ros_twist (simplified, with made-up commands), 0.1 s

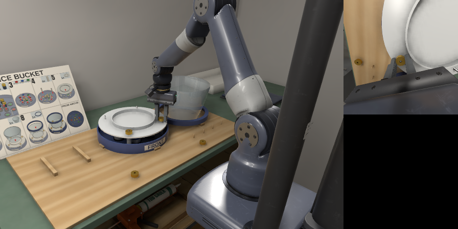R 528 -72 98, -1 -1 -100, 87 49 -1, 24. Base. Camera -206 607 583, 64 -64 -42, -69 -72 4

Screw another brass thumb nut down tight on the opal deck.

twist: {linear: {x: 0.001, y: 0.000, z: 0.000}, angular: {x: 0.01, y: 0.05, z: -2.00}}
gripper: {position: 0.000}
cmd_vel: {linear: {x: 0.000, y: 0.000}, angular: {z: 0.00}}
